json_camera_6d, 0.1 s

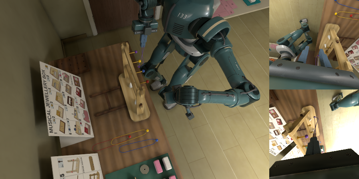R 40 -224 929, -7 68 73, 95 -18 26, 0. L 170 29 855, -7 3 100, -98 18 -8, 35. Base. Camera 1097, -2 -44 -90
{"right": {"position": [0.040, -0.224, 0.929], "rotation": [-0.306, -0.712, 0.632, 0.949, -0.182, 0.256], "gripper": 0.000}, "left": {"position": [0.170, 0.029, 0.855], "rotation": [0.186, 0.982, -0.019, -0.980, 0.184, -0.076], "gripper": 0.035}, "base": [0.000, 0.000, 0.000]}

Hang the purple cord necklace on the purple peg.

{"right": {"position": [0.041, -0.220, 0.927], "rotation": [-0.289, -0.712, 0.640, 0.955, -0.166, 0.246], "gripper": 0.000}, "left": {"position": [0.170, 0.029, 0.855], "rotation": [0.186, 0.982, -0.018, -0.980, 0.184, -0.077], "gripper": 0.036}, "base": [0.000, 0.000, 0.000]}
